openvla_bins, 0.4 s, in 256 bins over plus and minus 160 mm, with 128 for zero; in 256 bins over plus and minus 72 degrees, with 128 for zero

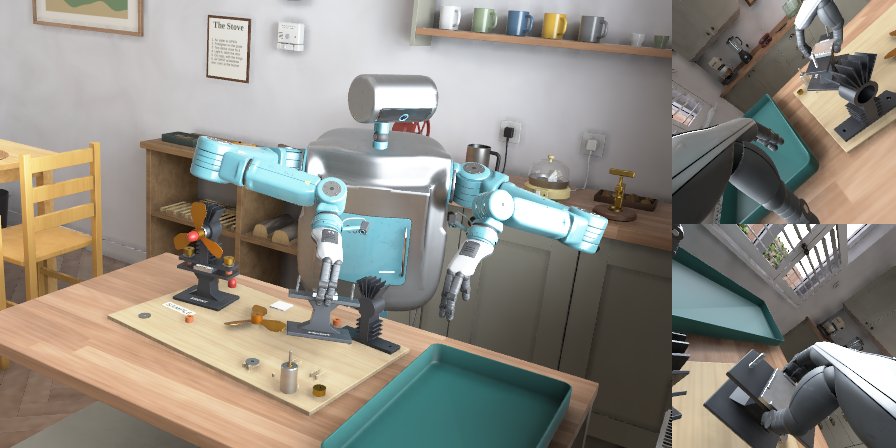R -24 147 1459, -18 98 8, 8 9 -99, 46, tips 15 16 124, 21 76 125, 4 77 125. L 251 168 1507, -8 95 29, 51 -21 83, 96, tips 15 12 123, 21 -106 124, 4 -106 125. Base. Camera 707, 7 -95 -29

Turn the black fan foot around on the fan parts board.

120 123 128 121 100 130 83 128 128 128 128 128 128 128 128 128 128 128 128 128 128 128 255 128 128 128 128 128 128 128 128 128 128 128 128
